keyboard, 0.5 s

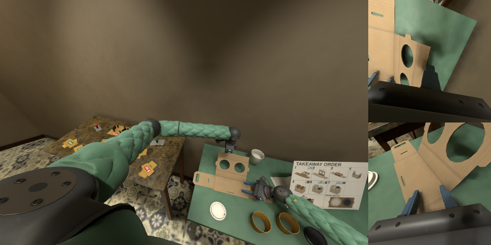R 403 858 370, -66 60 45, 57 0 82, 50. L 308 737 570, 3 99 11, 25 -11 96, 0. Base. Camera 876, 0 63 78, 100 0 0

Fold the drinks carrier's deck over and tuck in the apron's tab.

L> a25 r37 s102 k5 j1
